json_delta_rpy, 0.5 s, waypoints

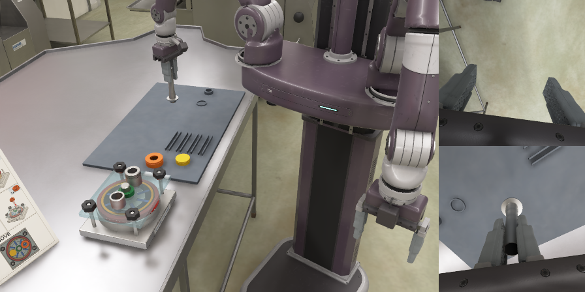R 57 -546 992, -1 0 -100, 100 0 -1, 18. L 377 310 993, 0 0 -100, 0 100 0, 94. Base. Camera 1026 430 1630, -64 -52 -56, -61 79 -3

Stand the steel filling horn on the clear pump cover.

{"right": {"position": {"x": 122.8, "y": 21.8, "z": 16.4}, "rotation": {"roll": 0.0, "pitch": -0.4, "yaw": 20.2}, "grip": 0.00}, "left": {"position": {"x": 0.2, "y": 0.3, "z": -0.2}}, "base": {"forward": -0.2, "left": 0.0, "turn_left": 0.0}}
